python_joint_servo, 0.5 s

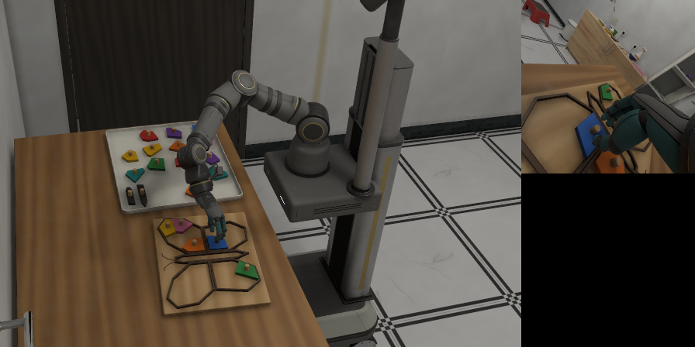R joints 18 60 70 84 -19 52 -64, 442 312 853, -3 7 -100, -23 97 7, 26, tips 13 20 104, 20 59 105, 5 58 105. Torso joints 446. Base. Camera 794 1642 2053, -27 -76 -59, -96 29 6
arm.servo_j([0.314, 1.047, 1.228, 1.463, -0.335, 0.915, -1.117])
arm.gripper.move(0.026)
arm.move_thumb(0.013, 0.020, 0.104)
arm.move_index(0.020, 0.059, 0.105)
arm.move_middle(0.005, 0.058, 0.105)
torso.move(0.446)
base.move(0.000, 0.000, 0.000)

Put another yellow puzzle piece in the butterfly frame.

arm.servo_j([0.649, 0.864, 1.279, 1.682, -0.283, 0.759, -0.939])
arm.move_thumb(0.013, 0.019, 0.104)
